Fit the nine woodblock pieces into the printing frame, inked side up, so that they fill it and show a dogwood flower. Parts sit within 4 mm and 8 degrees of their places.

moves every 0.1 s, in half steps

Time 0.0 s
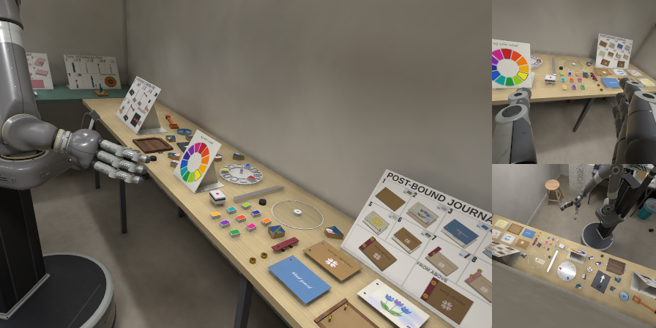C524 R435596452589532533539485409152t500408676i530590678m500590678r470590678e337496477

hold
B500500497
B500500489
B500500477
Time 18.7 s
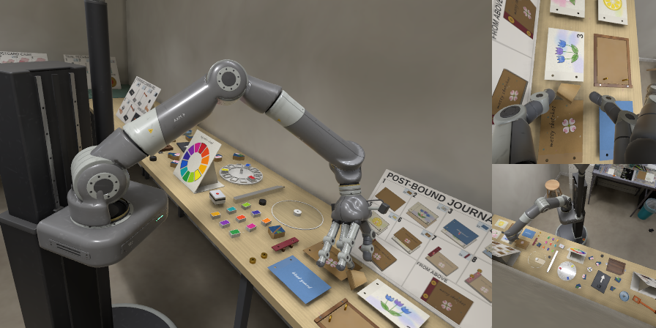C524 R599636418520587455421488440061t500453676i530624657m500537678r470624658e496534452

Rt500508499i500498502m500493498r500498502
Rt500503500i500502498m500506501r500502498
hold
hold
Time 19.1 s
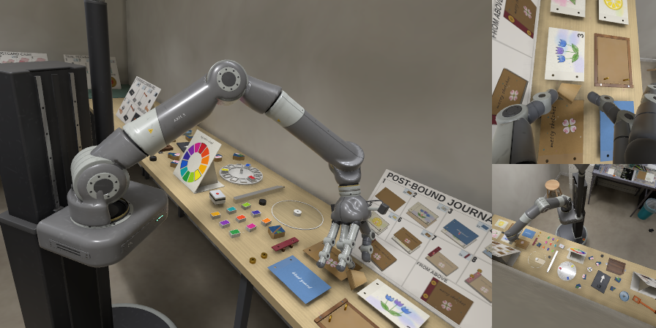C524 R599637418521587455421488440054t500458675i530624658m500536677r470624658e495534452

R504506501498506499500i500503498
R508512500496512501500r500503497
R512516502491524503500i500503497m500501500r500503497
R513518500487536502500i500501499r500503497
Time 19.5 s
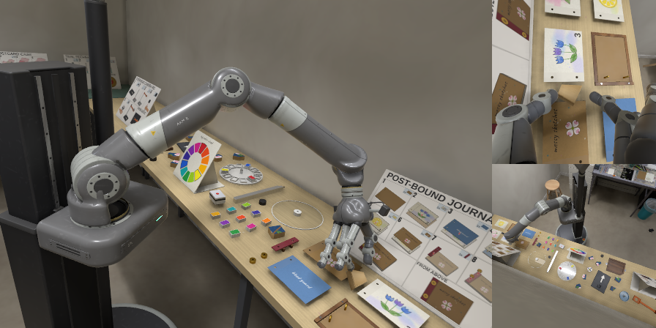C524 R600638418517586452417486446058t500458675i530624657m500539678r470619662e499541454

R512524502485540502500r500506495
R510526501485538502500
R506532500489524501500
R502536501496508501500
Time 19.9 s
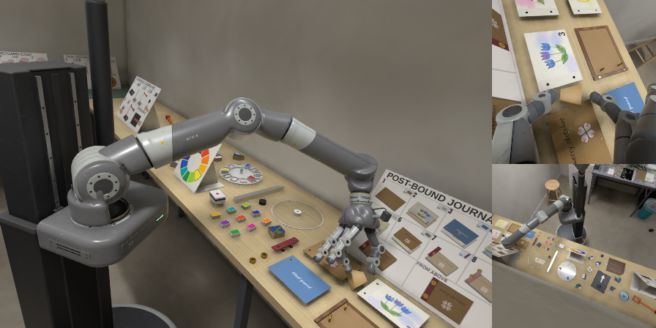C524 R602643418501580440406481473059t500458675i530625657m500540678r470623659e508560457

R500530500
R500522500500500500500
R501516498
R498510499
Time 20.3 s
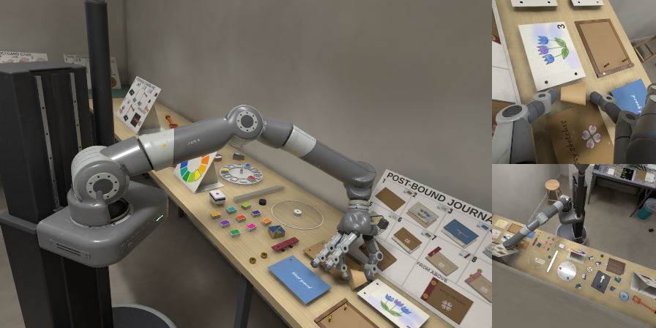C524 R603650419499579439405480475059t500458675i530625657m500540678r470624657e509564457

hold
hold
R500502500t500500501
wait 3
Rt500504500m500496500
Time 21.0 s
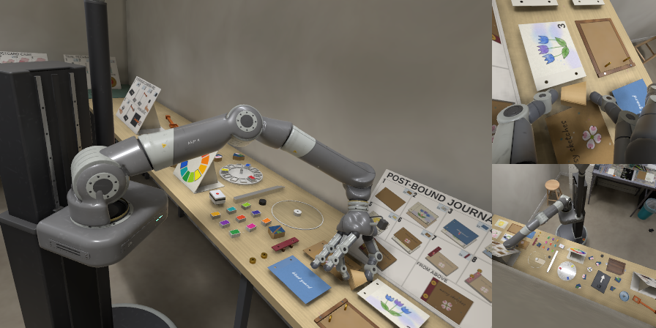C524 R602650419500580439405481475058t500458676i530625657m500540678r470624657e509563457

Rt500512500m500488500
Rt500512500m500488500
R499500497t500512500m500488500
Rt500501499i500499501m500497499
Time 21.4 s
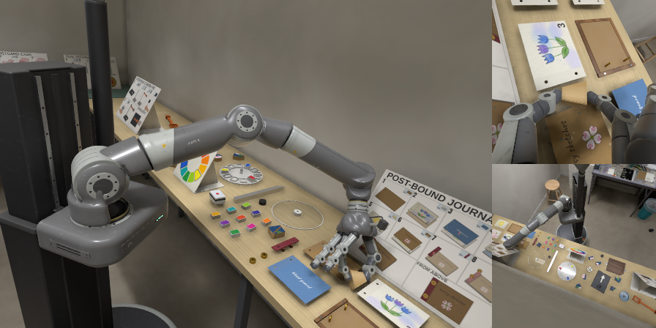C524 R602650418499580439405480475042t500467677i530625657m500532679r470624657e509563457

Rt500503498i500495504m500492497r500498502
Rt500502498i500493506m500493497r500493506
Ri500493506m500495498r500492507
Rt500504499i500492506m500495499r500492506
